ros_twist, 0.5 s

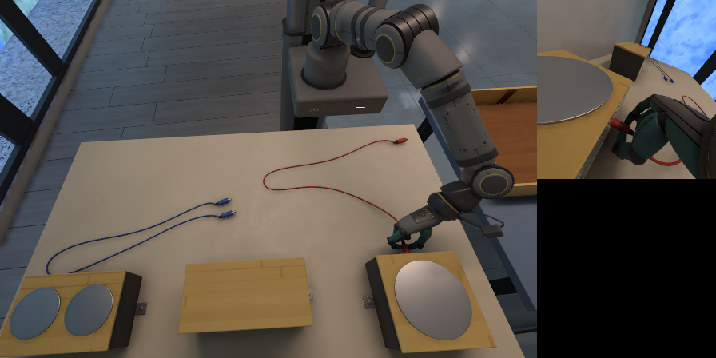R 623 100 37, 42 -3 -91, -7 -100 0, 6, tips 15 25 90, 15 51 92, 5 37 52. Base. Camera 752 -206 610, -51 1 -86, 5 100 -2

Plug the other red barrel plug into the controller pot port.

twist: {linear: {x: -0.157, y: 0.003, z: 0.082}, angular: {x: 0.00, y: 0.00, z: 0.00}}
gripper: {position: 0.013}
thumb: {thumb_x: 0.000, thumb_y: -0.007, thumb_z: 0.000}
index: {index_x: -0.002, index_y: 0.012, index_z: -0.001}
middle: {middle_x: 0.000, middle_y: -0.003, middle_z: 0.019}
cmd_vel: {linear: {x: 0.000, y: 0.000}, angular: {z: 0.000}}
